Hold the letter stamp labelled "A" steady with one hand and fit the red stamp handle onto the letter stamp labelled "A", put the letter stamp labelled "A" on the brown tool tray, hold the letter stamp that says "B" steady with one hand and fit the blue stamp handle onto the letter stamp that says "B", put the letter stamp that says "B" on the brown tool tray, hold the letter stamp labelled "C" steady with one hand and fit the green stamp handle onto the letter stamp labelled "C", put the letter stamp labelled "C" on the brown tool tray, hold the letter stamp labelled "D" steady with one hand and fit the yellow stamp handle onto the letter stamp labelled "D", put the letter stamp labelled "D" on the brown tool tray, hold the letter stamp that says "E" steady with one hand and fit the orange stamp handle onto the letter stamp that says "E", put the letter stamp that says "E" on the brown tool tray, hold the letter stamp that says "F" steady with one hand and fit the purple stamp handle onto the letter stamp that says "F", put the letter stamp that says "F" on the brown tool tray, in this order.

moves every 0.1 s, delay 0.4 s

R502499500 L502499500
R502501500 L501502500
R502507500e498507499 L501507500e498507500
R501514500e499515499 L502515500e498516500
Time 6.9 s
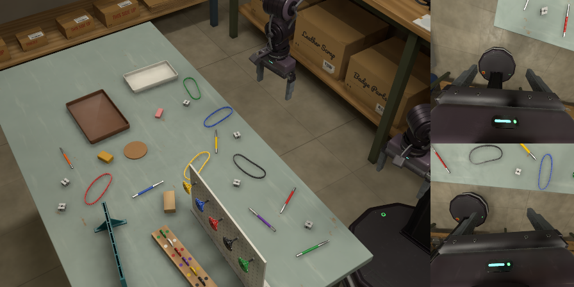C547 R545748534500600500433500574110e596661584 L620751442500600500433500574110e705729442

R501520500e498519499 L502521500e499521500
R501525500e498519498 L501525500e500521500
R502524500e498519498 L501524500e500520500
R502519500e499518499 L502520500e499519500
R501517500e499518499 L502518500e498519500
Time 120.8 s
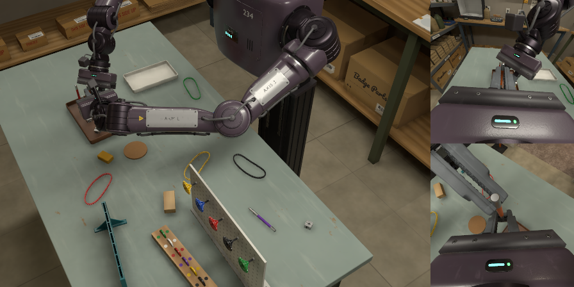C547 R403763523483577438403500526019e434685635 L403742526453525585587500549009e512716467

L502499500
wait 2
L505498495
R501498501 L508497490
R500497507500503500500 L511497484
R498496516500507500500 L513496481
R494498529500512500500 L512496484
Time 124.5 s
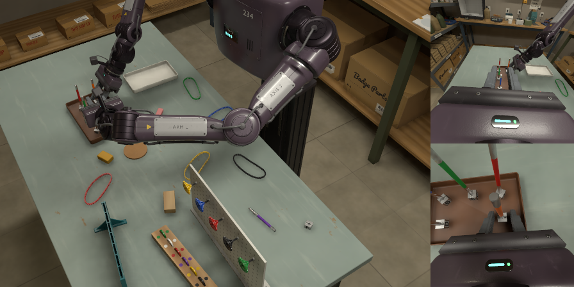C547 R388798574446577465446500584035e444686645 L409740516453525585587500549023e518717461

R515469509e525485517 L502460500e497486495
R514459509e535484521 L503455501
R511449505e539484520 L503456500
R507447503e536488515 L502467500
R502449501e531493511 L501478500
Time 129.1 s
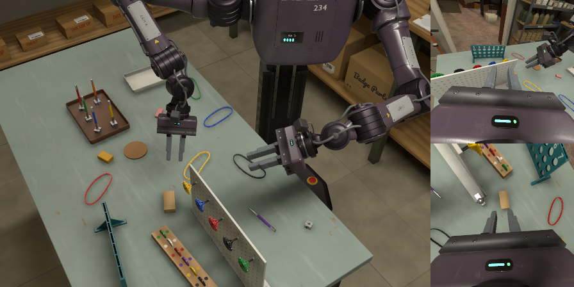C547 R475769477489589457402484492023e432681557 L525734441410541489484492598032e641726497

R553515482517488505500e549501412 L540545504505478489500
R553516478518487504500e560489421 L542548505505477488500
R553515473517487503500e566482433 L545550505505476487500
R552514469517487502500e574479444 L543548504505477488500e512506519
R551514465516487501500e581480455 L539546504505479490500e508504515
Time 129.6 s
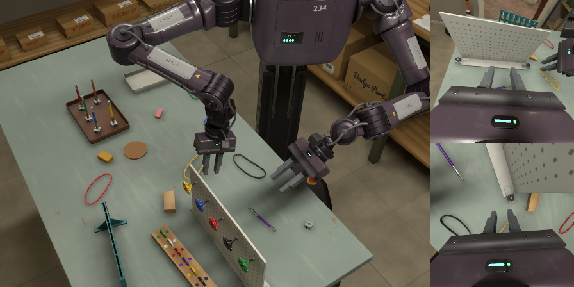C547 R499777471487597480407481468023e441692517 L543755442427557463449490586035e652733509

R545512463514489500500e579488468 L530537503503484492500
R538512464512491499500e575501480 L519529502502489494500
R529511470508493499500e564508490 L509519500501494497500
R519511479505495499500e549512497 L501511500
R510509489e529511500 L499504501500500499500
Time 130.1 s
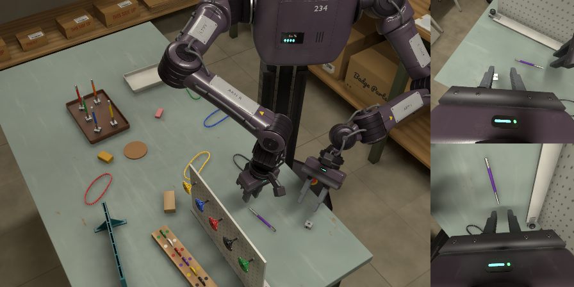C547 R528786454483598509419491442023e479683482 L565782444461574446417497556035e660737521

R503507497500499499500
R499504501
hold
hold
hold
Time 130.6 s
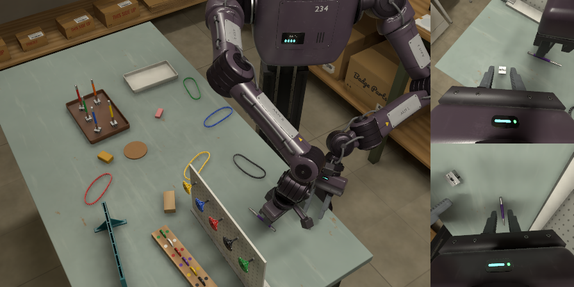C547 R540792442482596519425500433023e509686476 L569789444468577444413500550035e660738523

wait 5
L498500500
hold
hold
hold
R499502501 L499502500
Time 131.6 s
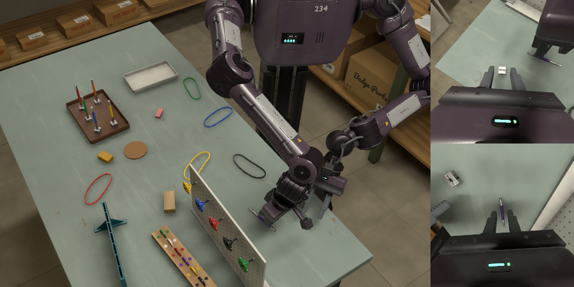C547 R539793442483597519426500433023e509686476 L569789444468577444413500550035e660738523

R499505502 L498506499500499500500
R500508502 L497510498
R500510501 L497513498500499500500
R499510501 L497515498
R499510502 L497514498
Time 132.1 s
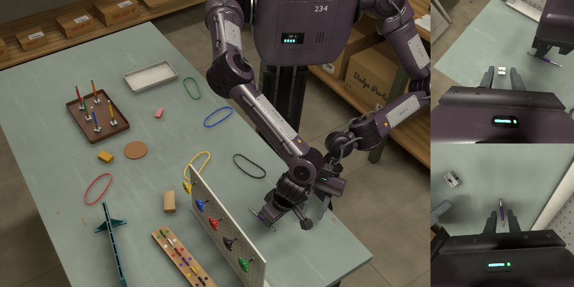C547 R539794442483597519426500433023e509687476 L568790443468577444413500550035e659739523

R500508502500500500500 L498510498
R500505501 L499507499
hold
R499500501
hold
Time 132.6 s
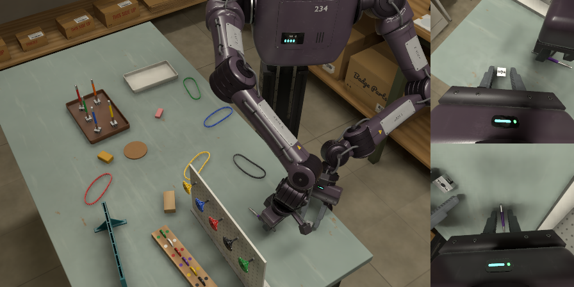C547 R539800442483597519426500433023e511691477 L567798441469577444413500549035e657740522

R499500502500500500476 L499499501500500500465
hold
hold
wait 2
L500500500
hold
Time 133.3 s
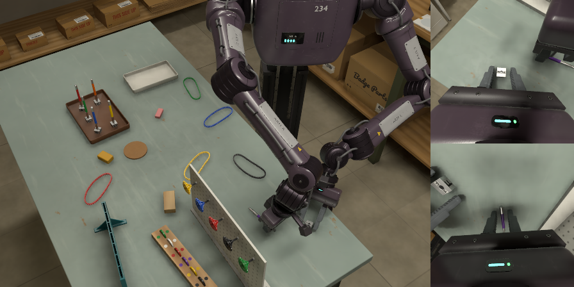C547 R540801442483597519426500433023e512692477 L567799441469577444413500549035e656740522

hold
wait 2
R499494500 L499494501500501500500
R500487498499500499500 L498487501500503500500
R502477492497499494500 L494478502499509500500
R503468486495498489500 L490471504499517500500
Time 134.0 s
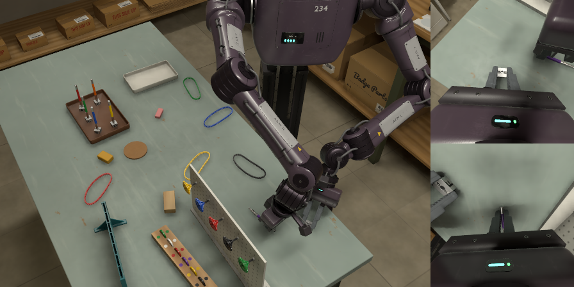C547 R540801442483597519426500433006e512692477 L567799441469577444413500549019e656740522

R506461480492496483500e460473502 L484467505500527500500e501485480
R508457477489494477500e449474507 L481467506501534500500e497481472
R510456479487493473500 L483470506501533500500e493481472
R511456484484493471500 L486475506501528500500
R511457492482494471500 L490482505500519500500
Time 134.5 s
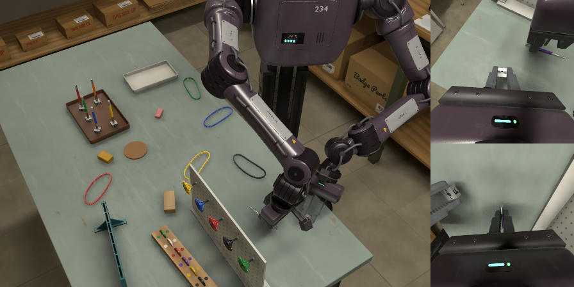C547 R541791438491598515427503432006e504685476 L565791441461576448421500561019e658738520

R510459500481494471500 L494489504500511500500
R510461507479494471500 L497495503500506500500
R510463514479494471500
R509467523478495473500e459520543
R508472529478497474500e467519543 L501499500
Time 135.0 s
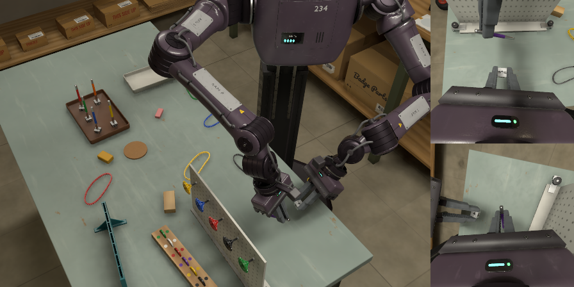C547 R547766427544589487443516419006e463678491 L556776444440577477464500593020e655729507

R510480531481498477500e479518532
R511489529484499482500
R512499520489500488500
R512507511494500493500
R511509504
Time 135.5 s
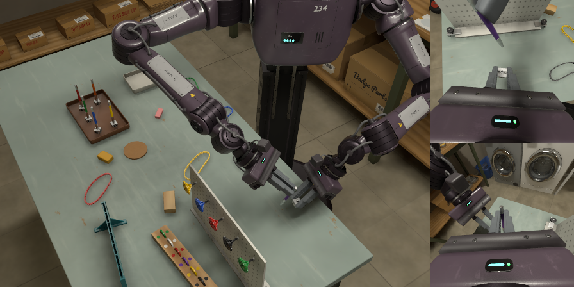C547 R551748436579550465456507411006e444686510 L556775444439577479467500594019e655729507

R508509501
R504506501
R501504502
hold
hold
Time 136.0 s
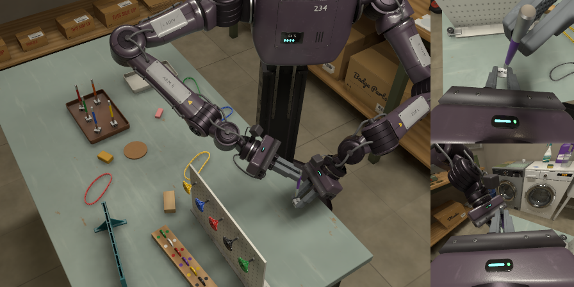C547 R557748444587526459457500410006e443693514 L556775444439577479467500594019e655729506

hold
hold
hold
R501499501
hold
R502499501 L502499502
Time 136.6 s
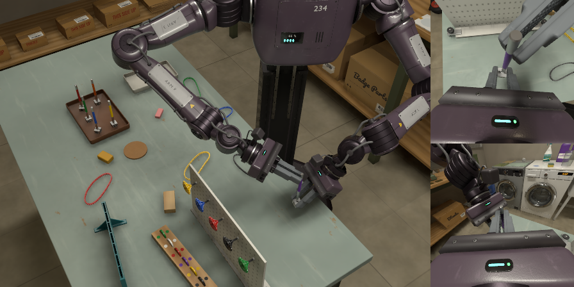C547 R557750445587526459457500410006e443694513 L556775444439577479467500594019e655729507

hold
hold
R501499501
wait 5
R501501501
R501502502499500499500
R501503502
R501504501
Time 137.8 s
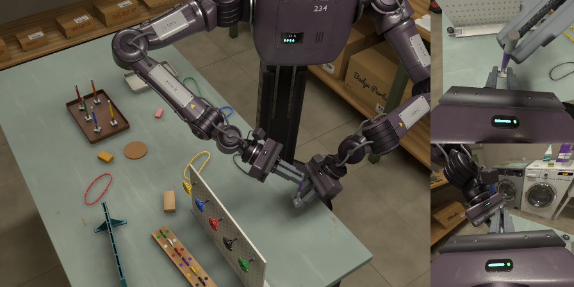C547 R558750444587526459457500410006e443694513 L556775444439577479467500594019e655729507

R501504501
R501503501
R501503501
R500504501
R500505501 L500498501
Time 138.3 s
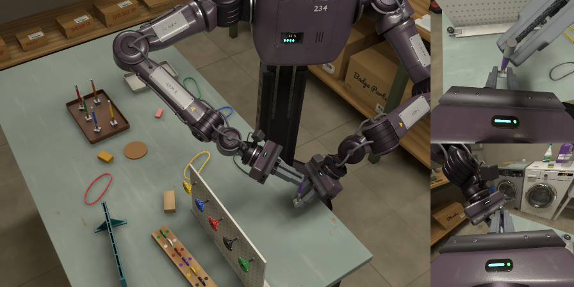C547 R558752444588525459457500410006e444695513 L556775444439577479467500594019e655729507

R500506501
R500506501
R501506501
R501505501
hold
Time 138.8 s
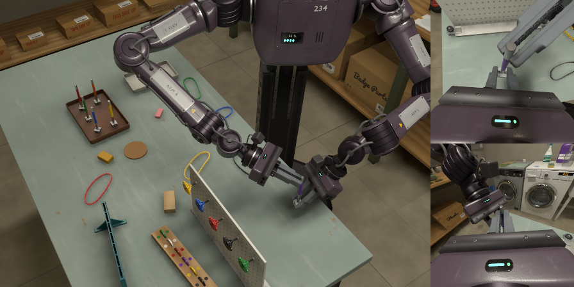C547 R558753444588525459457500409006e444696512 L556776444440577479467500594019e655729507

hold
R500500502
R500497502
R501497502
R501497501
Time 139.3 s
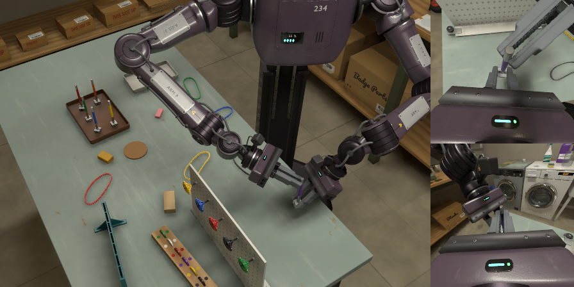C547 R558754444588525459457500410006e445697512 L556776444440577479467500594019e655729507

hold
R501499501
R501503501
R501506502
R500506502
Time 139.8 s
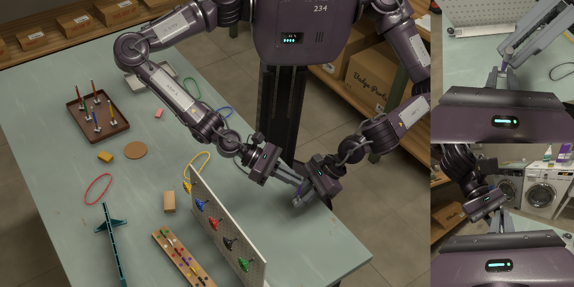C547 R558753444587525459457500410006e444696512 L556775444439577479467500594019e655729507

hold
R500503501501500501500
hold
hold
R501501502
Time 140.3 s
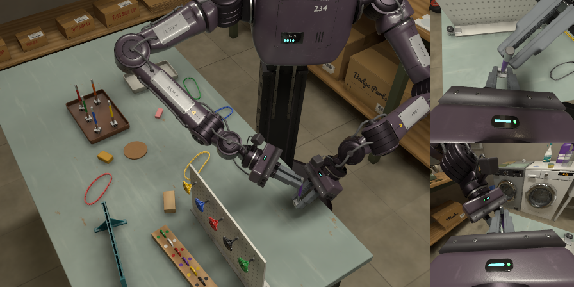C547 R558755444588524459457500410006e445697512 L556776444440577479467500594019e655729507

R501499502500500501517
R501499502
hold
hold
hold
